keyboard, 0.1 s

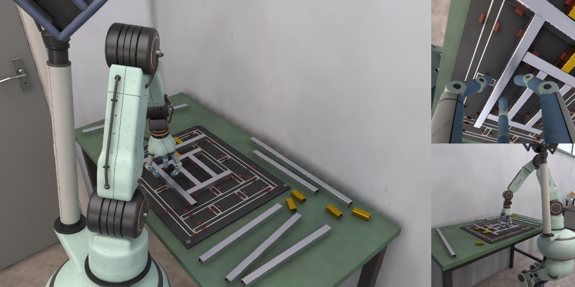R -198 796 1026, 0 100 2, 83 -1 56, 46, tips 0 -31 147, 26 16 147, -27 16 146. Base. Camera 844, -2 56 83, 100 3 0

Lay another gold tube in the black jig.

> a17 r1 w15 e3 x2
